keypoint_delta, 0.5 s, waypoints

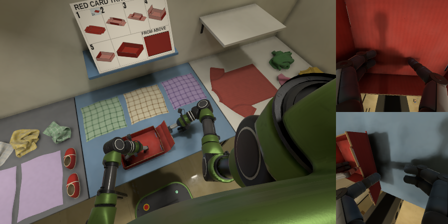R 40 890 383, -45 87 -19, 81 49 34, 45, tips 0 -32 129, 12 31 131, -12 30 130. L -176 922 254, -1 100 1, 93 0 37, 69, tips 0 44 144, 12 -42 145, -12 -44 145. Base. Camera 939, 0 86 50, 100 0 0

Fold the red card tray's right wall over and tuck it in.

R462482485498500499506503502t500500500i500500500m500500500 L500508497508501502489500495t500505501i500498501m500491501 B500500500
